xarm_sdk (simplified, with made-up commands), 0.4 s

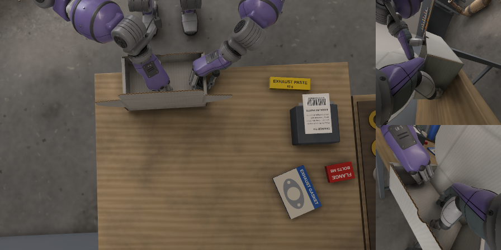R 495 -3 836, 0 0 -100, 88 48 0, 45, tips 15 17 124, 21 77 125, 4 77 125, -12 78 122. L 514 125 825, 58 -7 -81, -2 99 -11, 7, tips 11 -35 124, 21 -57 125, 5 -58 125, -12 -60 121. Base. Camera 759 74 2057, -10 0 -99, 4 100 -1
right.set_servo_cartesian([495.3, -3.4, 835.6, 179.8, 0.1, 118.7])
right.set_gripper_position(399)
right.move_thumb(14.9, 17.2, 124.0)
right.move_index(20.7, 77.1, 125.1)
right.move_middle(4.2, 77.5, 124.9)
right.move_ring(-12.3, 78.1, 121.6)
left.set_servo_cartesian([514.3, 125.3, 825.4, -172.6, 35.2, -174.4])
left.set_gripper_position(61)
left.move_thumb(11.3, -35.3, 123.5)
left.move_index(21.0, -56.5, 124.8)
left.move_middle(4.6, -57.8, 124.6)
left.move_ring(-12.4, -60.1, 121.1)
base.move(0.0, 0.0, 0.0)

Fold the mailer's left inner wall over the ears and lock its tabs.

right.set_servo_cartesian([498.7, -9.2, 912.7, 179.2, 2.3, 122.2])
right.set_gripper_position(231)
right.move_thumb(14.8, 28.1, 123.9)
right.move_index(20.7, 65.7, 125.2)
right.move_middle(4.2, 67.3, 124.9)
right.move_ring(-12.4, 66.7, 121.6)
left.set_servo_cartesian([516.3, 126.4, 823.6, -175.0, 35.7, -175.9])
left.set_gripper_position(147)
left.move_thumb(12.3, -29.1, 123.6)
left.move_index(21.0, -62.9, 124.6)
left.move_middle(4.5, -64.4, 124.9)
left.move_ring(-12.4, -66.7, 121.1)
base.move(0.1, -0.1, 0.0)
